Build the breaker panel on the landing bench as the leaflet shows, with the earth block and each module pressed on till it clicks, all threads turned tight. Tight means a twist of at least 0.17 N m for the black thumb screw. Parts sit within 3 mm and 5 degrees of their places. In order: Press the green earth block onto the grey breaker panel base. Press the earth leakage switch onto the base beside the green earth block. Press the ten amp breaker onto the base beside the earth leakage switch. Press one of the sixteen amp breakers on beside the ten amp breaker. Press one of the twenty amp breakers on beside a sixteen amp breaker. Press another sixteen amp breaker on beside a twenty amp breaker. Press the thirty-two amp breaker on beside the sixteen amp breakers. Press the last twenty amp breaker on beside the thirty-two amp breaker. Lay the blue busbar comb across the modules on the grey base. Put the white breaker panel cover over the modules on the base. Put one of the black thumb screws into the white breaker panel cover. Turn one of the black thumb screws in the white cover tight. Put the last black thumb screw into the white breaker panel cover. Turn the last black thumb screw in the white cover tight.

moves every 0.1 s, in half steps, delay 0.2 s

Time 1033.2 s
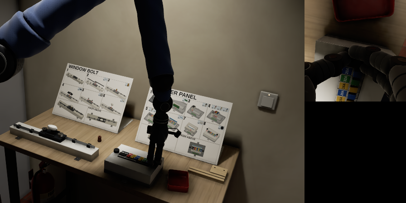C524 R519685525500600500472500404005t500482675i515499670m485519677e484492524

R499498488497512499500
R499498488498512501500
R498498489500512500500m500476490
hold
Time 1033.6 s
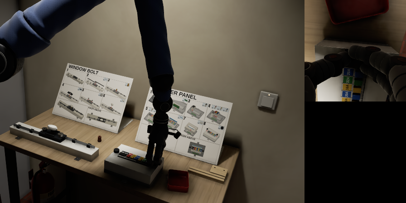C524 R519685525501600500463500407005t500482675i515499670m485519678e485492524

hold
R499496498500500500500
hold
R498498497i500499500m500474489
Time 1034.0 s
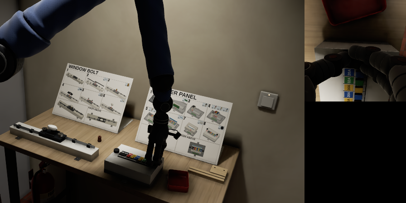C524 R519685525501600500459500409005t500482675i515499670m485519678e485492523

Rt500524489
R499496498500500500500
hold
R498498497i500499500m500472488
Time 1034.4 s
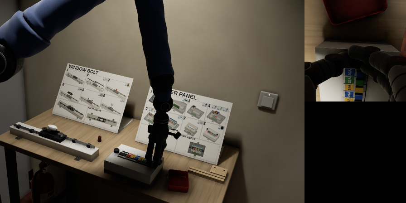C524 R519685525500600500460500409004t500483675i515498670m485520678e485492523

hold
R499498498500500500500
hold
hold
hold
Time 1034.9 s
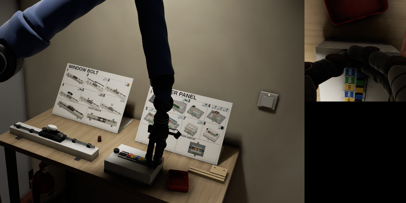C524 R519685525500600500461500408003t500484675i515498670m485521678e485492524

Ri500499500m500470487
R497498495502500499500t500513495m500483494
R498498489501492497500t500501500i500500499m500498500
R498498489499486498500t500499500i500502500m500501500
R499498491500486500500t500499499i500504500m500503500
R498498494500488500500t500499499i500505501m500505500
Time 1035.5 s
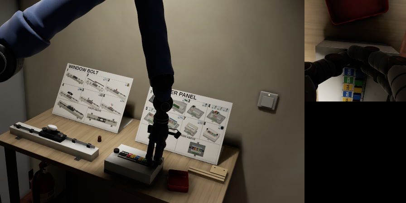C524 R519685525501600500465500407005t500481677i515498670m485521678e485492524

R498498494500490500500t500495499i500513503m500507500
R498496497t500485500i500526506m500513500
R498492497500498500500t500484500i500526506m500509500
R499484498t500490501i500519505m500504500
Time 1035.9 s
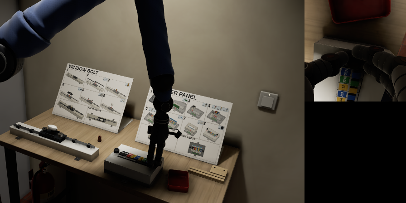C524 R520685524500600500472500404018t500476676i515507672m485527678e485492525

R499474498t500498500i500510502
R497460499t500502500i500505501
R496440498
R498424497
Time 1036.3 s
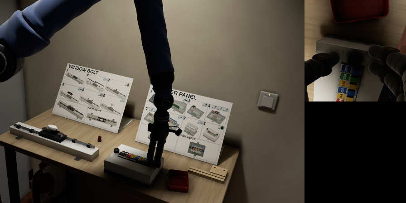C524 R519680524500600500472500404045t500464676i515531678m485533678e481488524

R498412497i500501500
R498410497e445448497
R499414498e447454500
R499430498e459466486
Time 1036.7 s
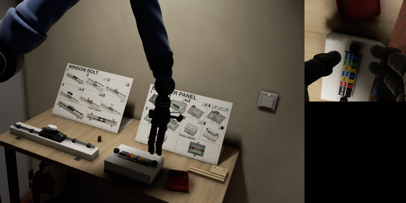C524 R519665524501600500472500404045t500465676i515532678m485533678e472478522

R499458498e487482463
R501478497e506494448
R502484499e513500441
R499486498e517504418
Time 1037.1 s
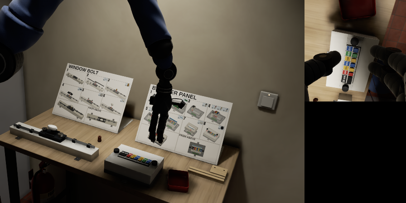C524 R519652524501600500472500404045t500465676i515532678m485533678e461469518

R497484499e524510389
R496484498e527518380
R498486497e526522403
R498492497e517518454
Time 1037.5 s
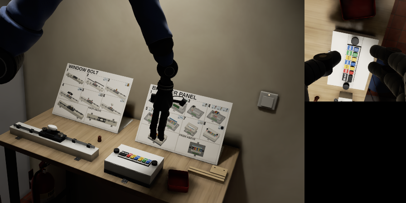C524 R519650524500600500472500404045t500465676i515532678m485533678e463468500

Re512510492
hold
hold
hold
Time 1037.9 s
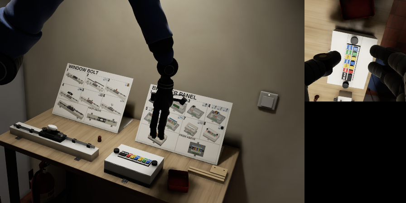C524 R519649524500600500472500404045t500465676i515532678m485533678e465470486

hold
hold
hold
hold
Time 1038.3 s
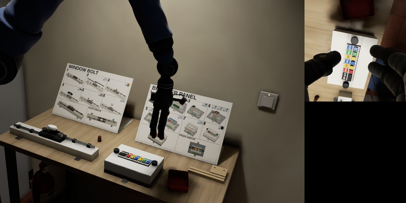C524 R519649524500600500472500404045t500465676i515532678m485533678e465470486

hold
hold
hold
hold
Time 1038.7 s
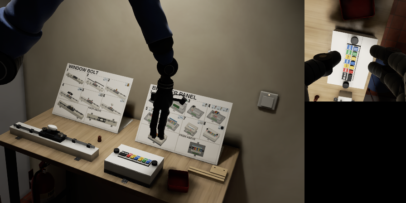C524 R519649524500600500472500404045t500465676i515532678m485533678e465470486

hold
hold
hold
hold
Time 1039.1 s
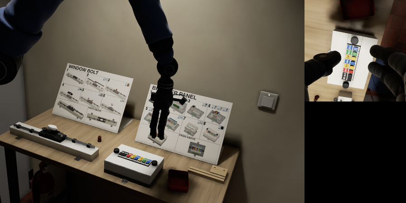C524 R519649524500600500472500404045t500465676i515532678m485533678e465470486

done
